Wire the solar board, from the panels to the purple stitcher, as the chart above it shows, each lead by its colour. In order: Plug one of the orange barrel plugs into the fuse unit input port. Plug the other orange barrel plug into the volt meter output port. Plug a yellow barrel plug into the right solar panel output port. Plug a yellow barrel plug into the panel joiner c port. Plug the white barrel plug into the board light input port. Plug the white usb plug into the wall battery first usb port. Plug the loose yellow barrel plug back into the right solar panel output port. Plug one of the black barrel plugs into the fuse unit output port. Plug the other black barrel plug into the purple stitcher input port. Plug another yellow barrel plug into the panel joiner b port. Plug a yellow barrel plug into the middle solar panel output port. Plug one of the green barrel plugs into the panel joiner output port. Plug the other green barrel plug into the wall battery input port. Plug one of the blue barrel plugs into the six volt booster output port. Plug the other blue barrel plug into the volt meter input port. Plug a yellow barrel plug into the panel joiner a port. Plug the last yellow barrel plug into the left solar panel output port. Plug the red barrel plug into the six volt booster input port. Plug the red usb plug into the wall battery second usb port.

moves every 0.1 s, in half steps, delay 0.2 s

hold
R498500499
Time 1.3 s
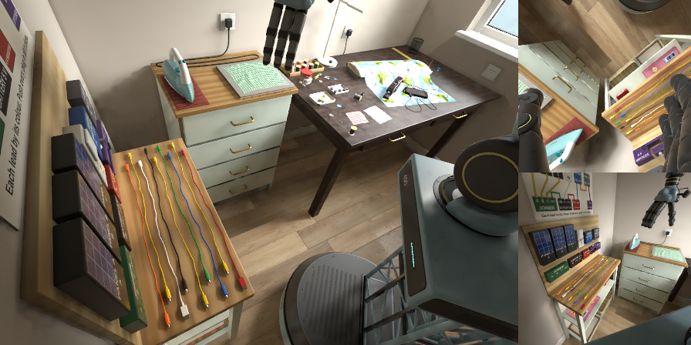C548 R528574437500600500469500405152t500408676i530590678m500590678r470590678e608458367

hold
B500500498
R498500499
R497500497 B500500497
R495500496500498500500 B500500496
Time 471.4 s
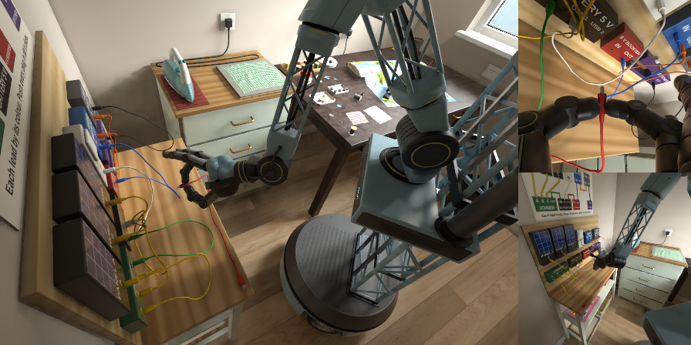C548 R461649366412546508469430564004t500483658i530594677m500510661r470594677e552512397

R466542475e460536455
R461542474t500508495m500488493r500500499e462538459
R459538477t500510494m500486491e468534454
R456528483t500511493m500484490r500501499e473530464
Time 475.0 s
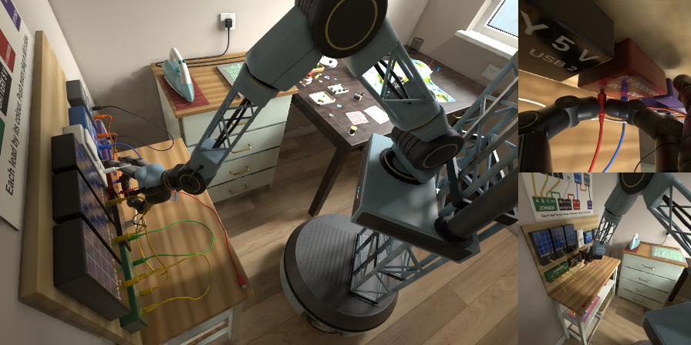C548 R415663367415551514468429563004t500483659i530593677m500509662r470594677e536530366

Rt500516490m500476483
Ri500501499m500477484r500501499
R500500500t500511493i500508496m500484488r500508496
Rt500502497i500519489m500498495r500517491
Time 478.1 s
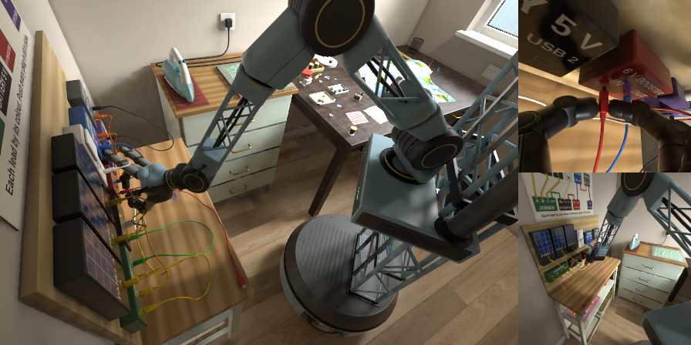C548 R414665369413549510467429562008t500482658i530624658m500513660r470624658e533532371

R500498497i500492506r500492506
R498498496i500492506r500492506
R494498495i500494504r500492505
R490500494i500498501r500492505
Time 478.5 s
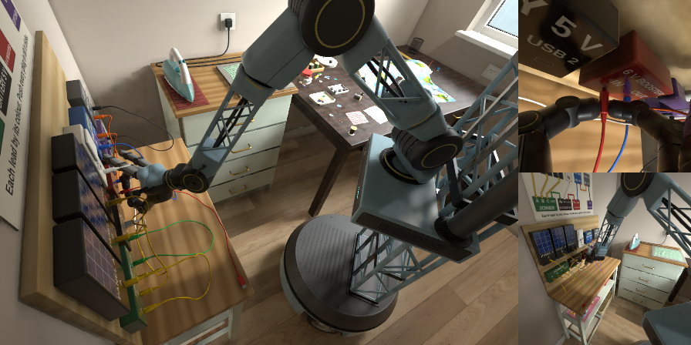C548 R414665368414549510467429563005t500484657i530610669m500512659r470613666e533532371

R487500494m500479488r500493504
R485500493r500492504
R487500494
R490500494r500494503
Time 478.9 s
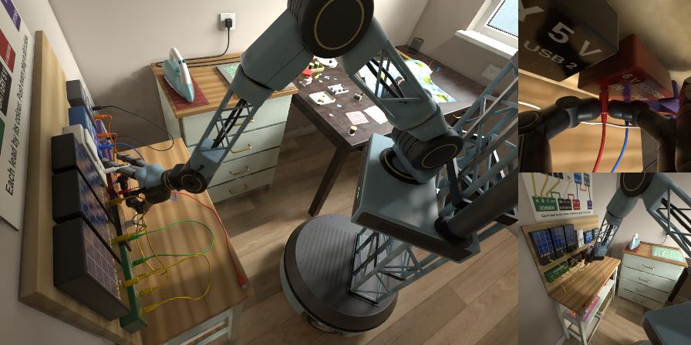C548 R413665368414549510467429563005t500484657i530604673m500512659r470605671e533533370

Rr500494503
R495498496
R501496498
R503498500
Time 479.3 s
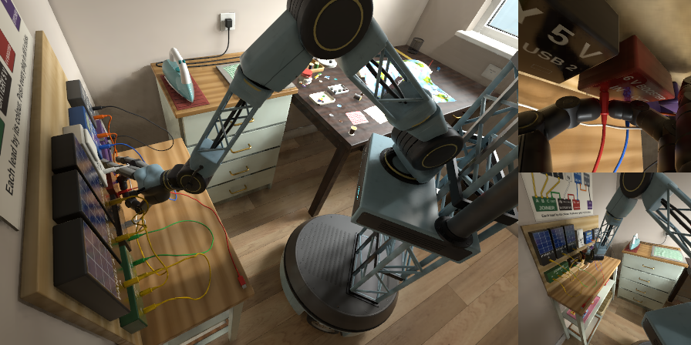C548 R413665368413549510467429563005t500484656i530603673m500512659r470596676e533533370

R504498498
hold
hold
R503500500
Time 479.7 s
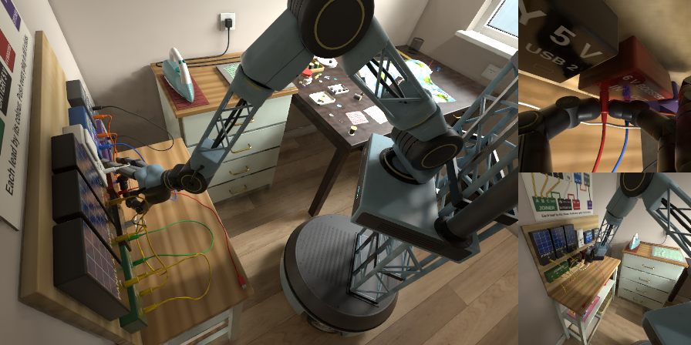C548 R413665368413549510467429563005t500484657i530603673m500513660r470595676e533533370

hold
Rt500513493
Rt500508495m500485491r500507496
R500500500t500500499i500513491m500497497r500517491
Rt500495501i500520485m500506500r500522486
Rt500494501m500507500r500520486
Rt500495501m500507501r500514489
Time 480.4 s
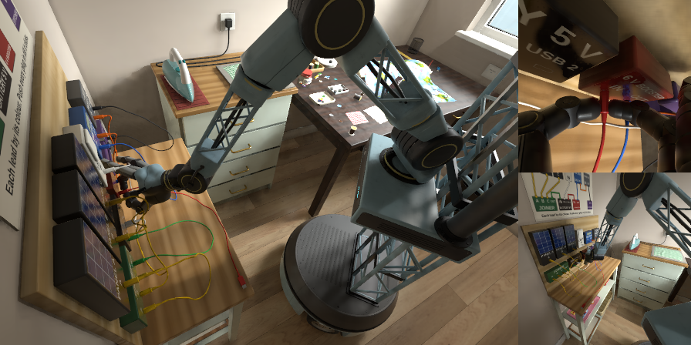C548 R413665368413549510467429563006t500483657i530605672m500513660r470602673e533533370

Ri500509492r500509493
Rt500499500i500505496m500501500
Ri500505496
Rm500499500
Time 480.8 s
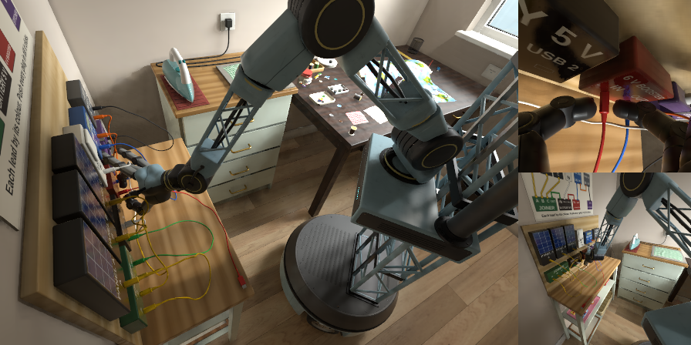C548 R413665368413549510467429562019t500478658i530621660m500521660r470624657e533533370

R502498501
R506494500
R513492501i500502498
R523488498
